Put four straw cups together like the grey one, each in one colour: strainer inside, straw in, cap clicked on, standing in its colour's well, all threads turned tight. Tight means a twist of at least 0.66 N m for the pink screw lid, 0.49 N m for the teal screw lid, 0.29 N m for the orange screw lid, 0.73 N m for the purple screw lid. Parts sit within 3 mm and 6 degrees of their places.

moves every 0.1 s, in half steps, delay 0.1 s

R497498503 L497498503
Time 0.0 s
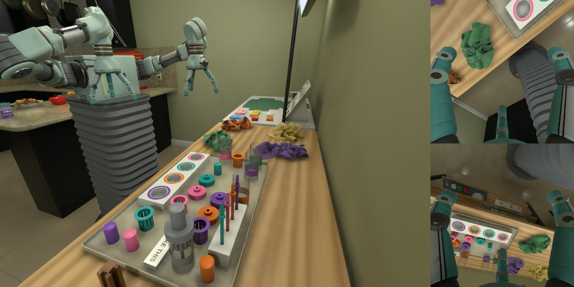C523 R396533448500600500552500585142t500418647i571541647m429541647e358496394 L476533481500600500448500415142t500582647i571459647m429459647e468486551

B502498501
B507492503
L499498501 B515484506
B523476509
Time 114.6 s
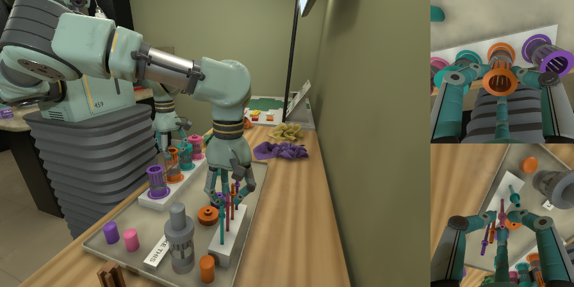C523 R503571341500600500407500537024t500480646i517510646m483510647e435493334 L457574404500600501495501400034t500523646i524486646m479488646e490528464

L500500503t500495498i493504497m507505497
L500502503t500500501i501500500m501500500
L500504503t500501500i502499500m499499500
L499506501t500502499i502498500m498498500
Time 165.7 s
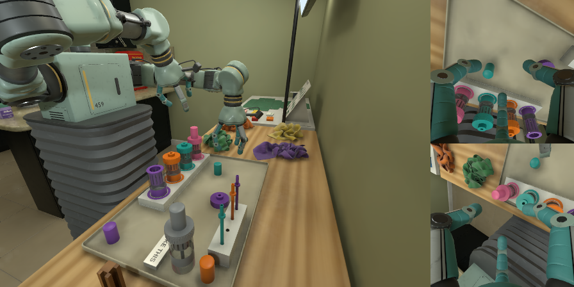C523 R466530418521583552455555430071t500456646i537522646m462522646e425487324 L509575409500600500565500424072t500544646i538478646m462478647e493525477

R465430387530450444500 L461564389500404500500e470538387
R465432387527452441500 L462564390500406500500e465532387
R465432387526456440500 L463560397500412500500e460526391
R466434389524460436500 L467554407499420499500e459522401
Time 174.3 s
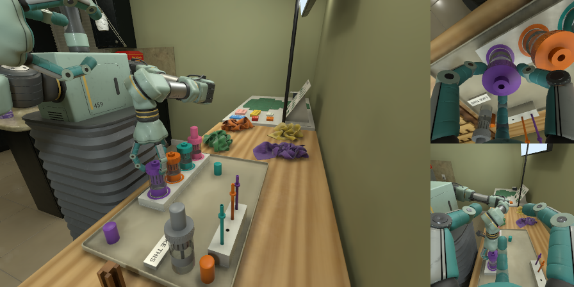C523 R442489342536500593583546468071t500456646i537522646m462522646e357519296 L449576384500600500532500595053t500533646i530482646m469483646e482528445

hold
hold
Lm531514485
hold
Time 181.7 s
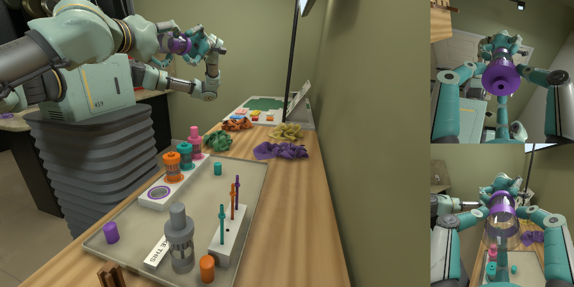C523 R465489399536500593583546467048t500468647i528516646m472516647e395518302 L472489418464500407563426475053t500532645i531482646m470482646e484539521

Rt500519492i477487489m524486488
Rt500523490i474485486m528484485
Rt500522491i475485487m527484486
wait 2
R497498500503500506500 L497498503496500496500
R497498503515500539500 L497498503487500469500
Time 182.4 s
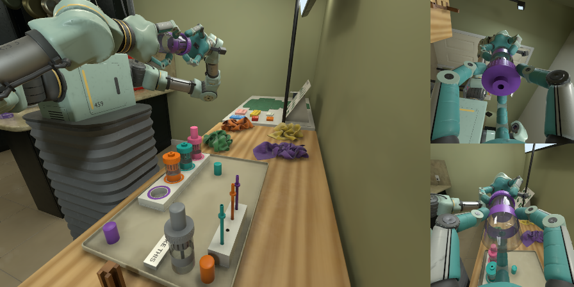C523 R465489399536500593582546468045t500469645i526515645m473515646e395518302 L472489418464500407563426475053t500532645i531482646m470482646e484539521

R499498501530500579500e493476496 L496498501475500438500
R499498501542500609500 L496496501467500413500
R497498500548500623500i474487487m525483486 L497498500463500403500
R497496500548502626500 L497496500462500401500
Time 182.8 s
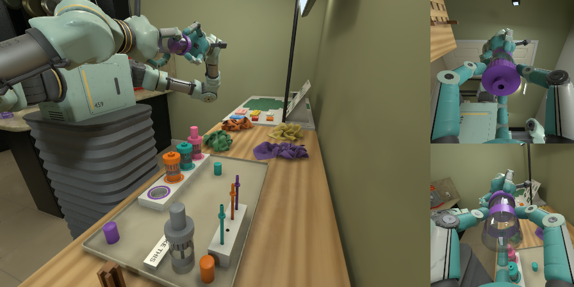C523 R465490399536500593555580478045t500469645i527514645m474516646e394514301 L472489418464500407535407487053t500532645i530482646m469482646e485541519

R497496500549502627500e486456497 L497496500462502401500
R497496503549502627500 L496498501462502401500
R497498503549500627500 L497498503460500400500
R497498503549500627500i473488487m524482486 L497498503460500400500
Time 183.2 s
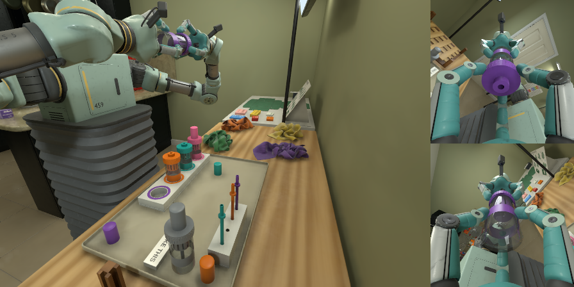C523 R465489399536500593488599505045t500469645i527514645m474516646e391506301 L472489417463500407480402508053t500532645i530481646m469482646e485543516

R499498501548500626500 L499498501460500400500
R499496501548500626500 L499498501462500399500t500482494m532513485
R496496501548500626500e491460503 L497498500462500399500
R496496501549500627500 L497498500462500399500
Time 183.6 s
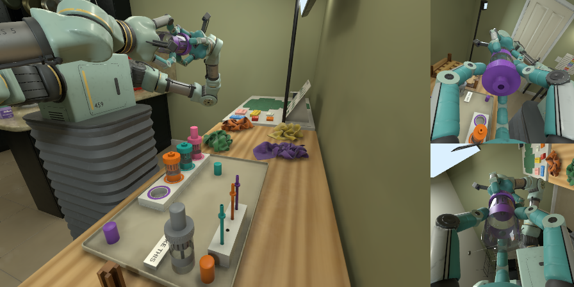C523 R465490399536500593433569526045t500469645i526515645m474516646e390502301 L472489417464500407437427525053t500532645i530481646m469483646e485544515

R496496501549502627500 L496498501460500400500
R497498503549500627500e491454505 L499498501460500400500
R497498503548500626500 L499498501462500401500
R497498503548500626500 L499496501462500401500
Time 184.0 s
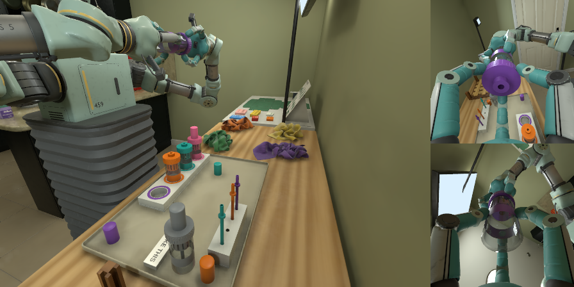C523 R465489399536500593407499536045t500469645i526515645m474516646e388495301 L472489417464500407409479536053t500533646i530481646m469483646e485545513

R497498503548500626500 L499496501462500401500
R497498503549500627500 L499496501460500400500
R496498501546500619500 L497496503463500403500
R496498501533500587500m522480487 L499496501472500430500i472518486m535510485
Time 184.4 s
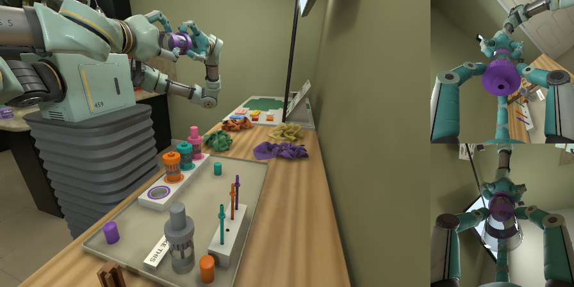C523 R465490399536500593440424524044t500469645i528511645m476518645e387486303 L472489417463500407416544533053t500533646i527479646m466486646e485546511

R496496501519500549500i469496487m518475487 L499496501484498460500i476521486m538506484
Ri467500487m514471487 Lt500482494i479524487m540504484
Ri466503487m512469487 Li480525487m542502484
Li481526487m542501484
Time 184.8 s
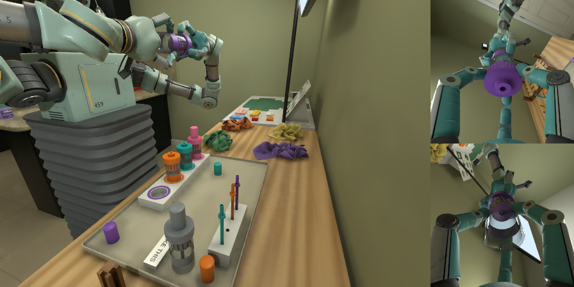C523 R465489399537501593463408515044t500470645i531506645m481522644e386484304 L471489417463500407428563529053t500533646i523477645m463489646e485546511

Ri465505487m512467486
R494498503503498506500t501521491i465506487m511465486 L500498503497498491500i481528486m543499483
R494498503504498507500t501521491i464507487 L500498503496498490500
R496498501504498510500t501521491i464508487m511465485 L500496503495498489500t499482494i482529486m544498483
R496498501505500511500 L500496503495498489500
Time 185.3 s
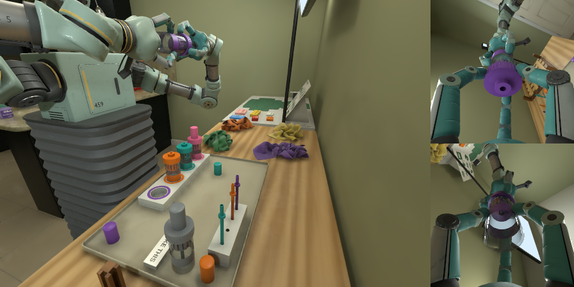C523 R465489399537501593463408515044t500469645i530507645m480521645e386484304 L471489417463500407428564529053t500533646i523478645m463488646e485546511

L500496503495498489500t499482494i483530486
Rt501521491i464507486
Lt499481494i484531486
R496498501504498507500
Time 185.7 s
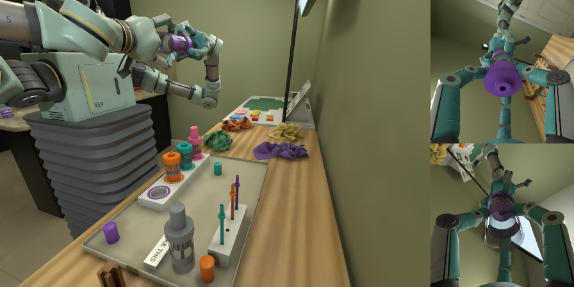C523 R465489399537501593465408515044t500469645i530508645m480520645e386484304 L471489417463500407429565528053t500533646i524479645m464488646e485547511

Lt499481493i485532486
Rt501521492i463507486
Rt501521492m512466486 Lt499480493i486532486m543497483
Rt501516494i470504490m511473490 Lt499480493i486533486
R494498500t500506498i491499498m505493498 Lt499480493i486533486
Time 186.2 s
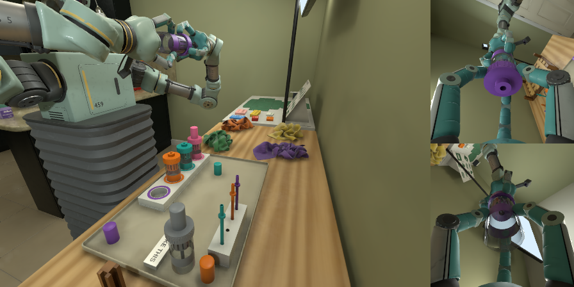C523 R465489399536500593465408514044t500469645i530508645m480520645e386484304 L472489417463500407429565528053t500533646i525480645m464488646e485547511

R496498498t500500499i504499501m501499500 Lt499480492i483530486m541500483
Rt500499500i507500501m498498500 Lt499479493i474524485m533504487
Rt500498500i509502501m496498500 Lt499480493i465516484m521510491
Rt500497500i507503500m495498500 Lt499481493i461511485m515515493
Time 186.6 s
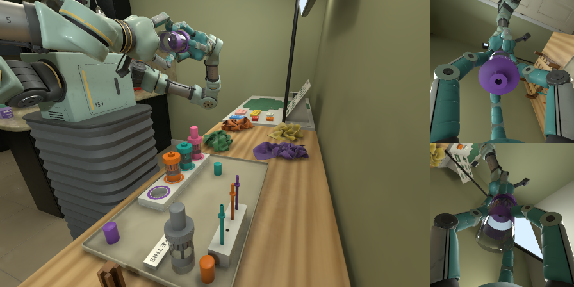C523 R465489399536500593467406513049t500467646i529509645m480528645e386484304 L472490417464500407431567527054t500532646i543494646m485475641e485546512

R499500496t500491500i508508501m485497501 Lt499481493i460510484m514517493
R489500480i505509501m484497501 Lt499481493i460510484m516517492
R481498457i503508501m484495500 Li461510484m517517491
R469496430t500498501i501505501m494497501e441500487
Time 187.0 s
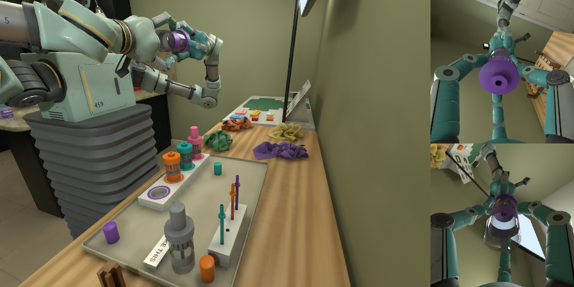C523 R465490398536500593468406512065t500459646i536515646m468525646e385484304 L472489417464500407432568527053t500532646i539489647m479478644e485546512

R466498414496500501500i500503501e430500487 L496498498i463512484m521517489
R474512412486500505500i500502500m502500500e444488496 L492508494507500499500
R491528418473500509500m502500500e466484502 L489524488517500500500
R515546428463500513500e497482506 L485544481530500502500i465514484m526516487
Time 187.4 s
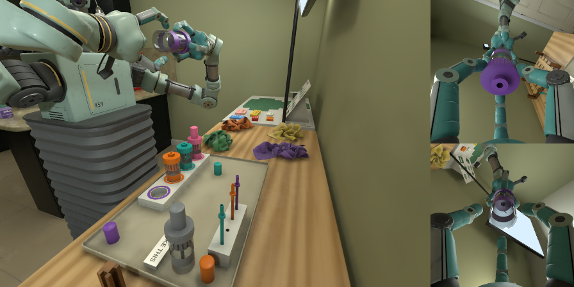C523 R460490386536502593469406514070t500457647i537521647m462522647e374484302 L472490417464500407432568527053t500532646i534485646m473481645e485546511

R530560436456500514500e521486508 L482560475541498503500
R541572442453500517500e539488510 L477570470548496504500
R544576445450500517500e551486513 L474574467552494503500
R544576447450500517500e559486516 L473576465552492503500
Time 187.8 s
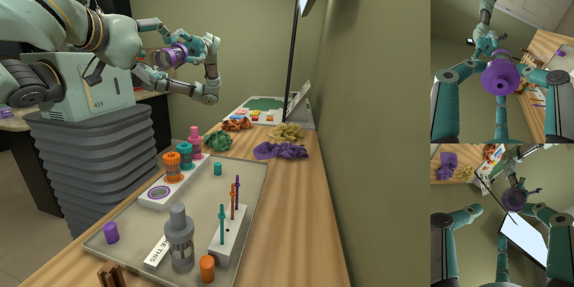C523 R465502373535529589477410538070t500457647i537521646m463522647e376481303 L469501412464522409430559541053t500532646i533484646m472481645e488539512

R545576449451498516500e563482520 L473574465551492501500
R547576450453498517500e567486522 L473574465551490501500i466514485m527516487
R547578450453500517500e571484526 L475574465551490501500
R548578452453500517500e574492526 L474576464551488501500
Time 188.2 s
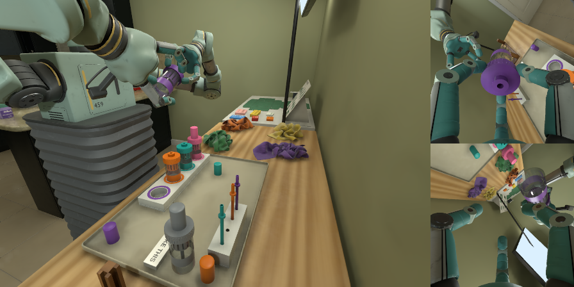C523 R472515363530555578485422561070t500457647i537521646m463522647e386479306 L464514406468547418427544553053t500532646i532483646m471482645e491531506

R548578452451500516500e576490530 L474576464551486499500
R547578453451498516500e578494533 L471576464551486499500
R545576452451498516500e581498536 L473576465550484497500
R545578452453498517500e584504539 L474576464550484497500
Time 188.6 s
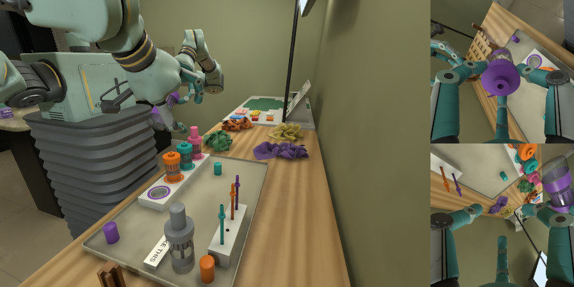C523 R480529354523576561491440579070t500457647i537521646m463522647e398477311 L461528400474569433423527558053t500532646i531483646m470482646e494523495

R548578452453500517500e585512540 L474576464548482496500
R547578453453500517500e588516543 L473576462548482493500
R547578453451500516500e589524545 L473578462548480493500i468514485m529515487
R547578453453498517500e591528552 L473578462547480491500
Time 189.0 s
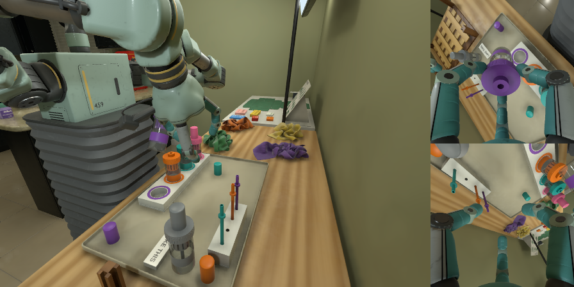C523 R487541346515590541495459591070t500457647i537521646m463522647e408478315 L457540395480584450419515556053t500532646i531483646m470482646e494518484

R547578453453498517500e592536556 L473578462547478491500
R545574457454498516500e589540559 L473578462546478490500
R541568461459500514500e581546556 L474576464544478488500
R532554470466500510500e565544546 L474572467543480487500
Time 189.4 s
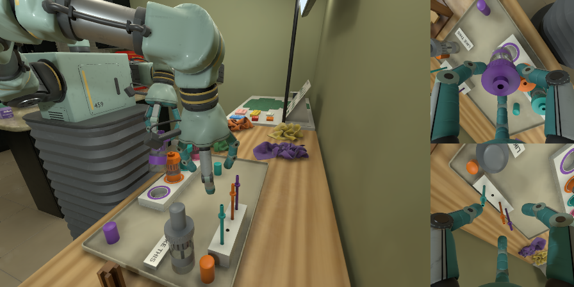C523 R496556336505599514497486599070t500457647i537521646m463522647e425485325 L453556388490597476412503548053t500532646i531482646m470482646e490512461

R522538479476500509500e550538538 L477564470537482487500
R512520489 L479550475530486488500
R503508497493500501500 L485536484520490492500
R499500501 L490520493511494495500
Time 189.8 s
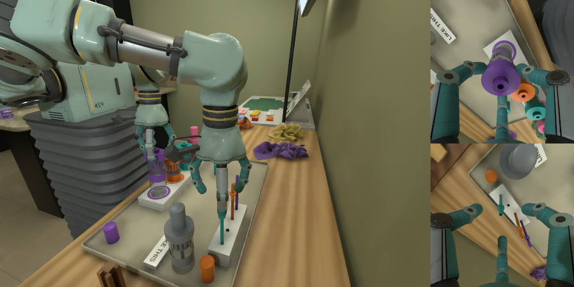C523 R499563332500600501497499600070t500457647i537521646m463522647e430488329 L450566384498600495408500540053t500532646i531482646m470482646e485511448

hold
hold
hold
hold
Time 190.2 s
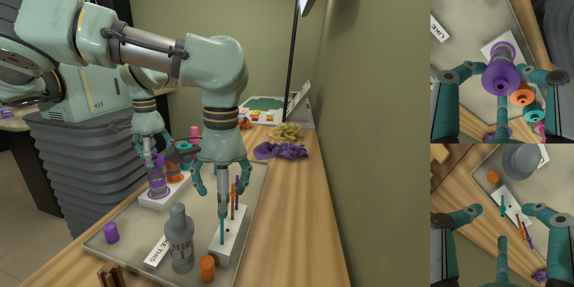C523 R500563332500600500497500600070t500457647i537521646m463522647e430489330 L449569383500600500407500537053t500532646i531482646m470482646e483511444

Lt500482493i467514485m530514486
hold
hold
R497496506
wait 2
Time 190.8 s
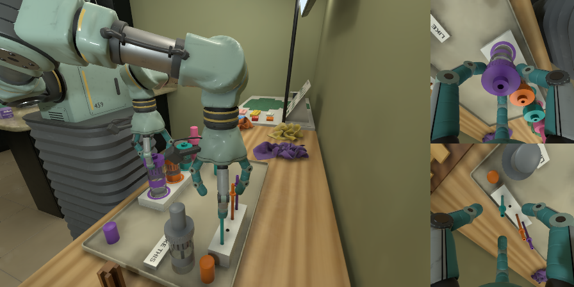C523 R500563332500600500497500600070t500457647i537521646m463522647e430489329 L449569383500600500407500537053t500532646i531482646m470482646e483511444

hold
L500498503
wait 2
R497508503t500509500i493496500m507496500 L497502508
R497518503t500512500i490494500m510494500 L495508510500498500500
R497532503t500512500i490494500m510494500 L495514510500488500500
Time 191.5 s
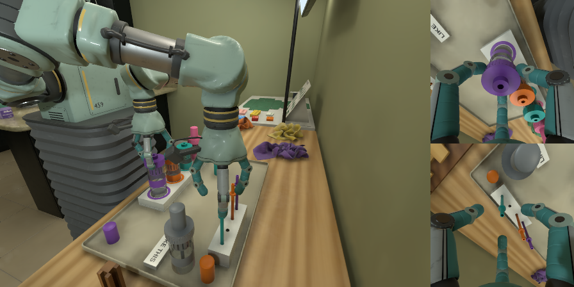C523 R500565332500600500497500600057t500465647i532518647m468519647e430489329 L449569383500600500407500537053t500532646i531482646m470482646e483512445

R498536504t500513500i490494500m510494500 L497516506500476500500
R498534504t500512500i490494500m510494500 L497516503500464500500e499532499
R498526504t500506500i491495500m509494500 L497514503500456500500
R497514503t500504500i495498500m505497500 L499512501500454500500
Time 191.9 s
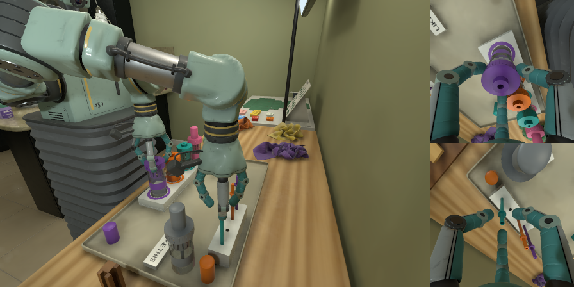C523 R500570332500600500497500600033t500478647i522512647m478513647e431492329 L449572384500600500403500524053t500532646i531482646m470482646e483514445

Rt500503499i498499499m502499499 L497514503500454500500
Rt500508498i493496497m507496497 L499516501500464500500
Rt500501500i499499500m501499500 L497520503500474500500
Rt500498501i500500501m500500501 L499520501
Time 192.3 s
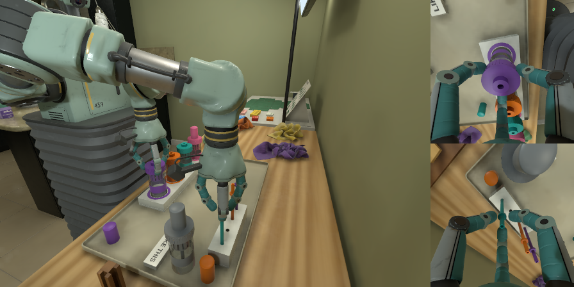C523 R500571332500600500497500600019t500484646i515509645m485509645e431493329 L449575383500600500400500499053t500532646i531482646m470482646e483520445

L499516501
L499510501
hold
hold
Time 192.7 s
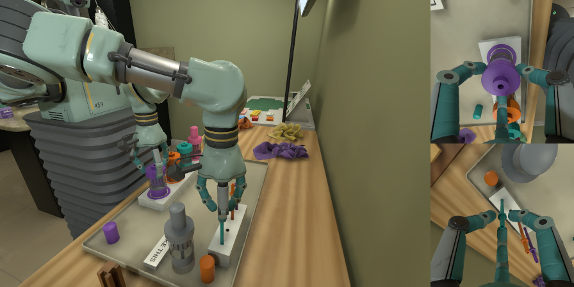C523 R500571332500600500497500600023t500480647i517510646m483510647e431493329 L449578383500600500400500496053t500532646i531482646m470482646e483521445

R498498504t500505500i497498500m504498500 L498498504t500487496i474511490m524511491
Rt500506500i496498500 Lt500495499i491504498m509504498
R498500504t500506500i496498500m505497500 L500496503t500501500i501500500m499500500
Rt500506500i496498500m505497500 L500494503t500502500i502499500m499499500
R497498503t500506500i496498500m505497500 L500478503500498500500t500503500i502498500m498498500
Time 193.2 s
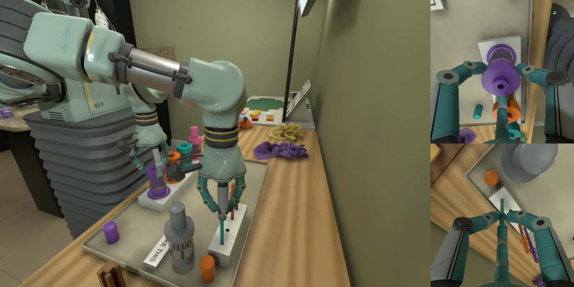C523 R500572332500600500497500600015t500486647i514508647m486508647e431493329 L449578383500600500400500497055t500533646i532482646m468482646e483521445

Rt500506500i496497500m505497500 L503458506t500504500i503498500m497498500
Rt500506500i495497500m505497500 L518438519499492499500t500508500i506496500m494496500
Rt500502499i499499499m502499499 L540430536499486499500t500508500i505498500m495497500e523460542
Rt500506496i493496495m508495495 L568430557500478500500e535464569
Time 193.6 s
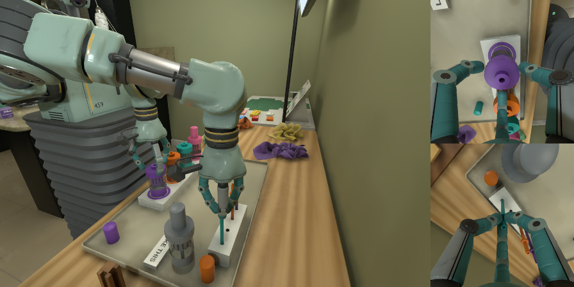C523 R500572332500600500497500600005t500492648i511506648m491505648e431493329 L450571384500600500400500494067t500540646i537479646m464479646e484516447

R498494504t500510493i487492491m514492490 L587436572500476500500
R498476504t500513492i483490489m517490488 L598442580500474500500
R498454504i484491490m516491489 L602446585500474500500
R497428503 L602446585500474500500
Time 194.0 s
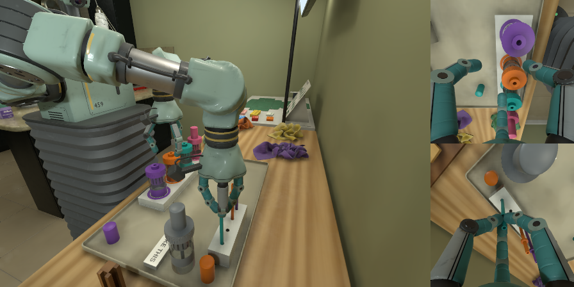C523 R500570332500600500497500600002t500493646i510505646m492504646e431492329 L464561395500600500402500481072t500544646i539478646m462478646e490510463

R496412504 L604446583500474500500
R493412515t500511494m516493490 L604446583500474500500e514470599
R488424531 L604448583500474500500
R479440562500498500500 L604450586500474500500
